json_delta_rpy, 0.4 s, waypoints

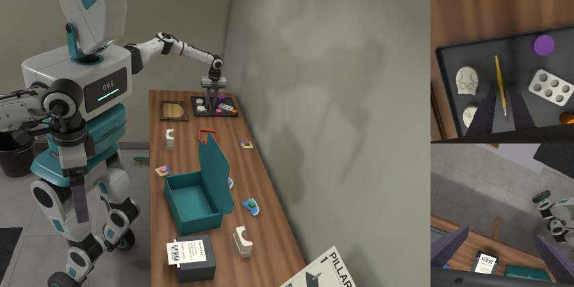R 383 -377 357, 0 0 -100, -77 64 0, 128. L 204 749 20, 0 0 -100, 81 58 0, 26. Base. Camera 850 -768 955, -29 76 -59, 89 44 13

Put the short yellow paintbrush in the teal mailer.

{"right": {"position": {"x": 0.4, "y": -0.5, "z": 0.1}, "rotation": {"roll": -0.1, "pitch": 0.1, "yaw": 0.0}}, "left": {"position": {"x": 0.0, "y": 0.0, "z": -2.0}, "rotation": {"roll": 0.0, "pitch": -0.1, "yaw": 0.0}, "grip": 0.17}}
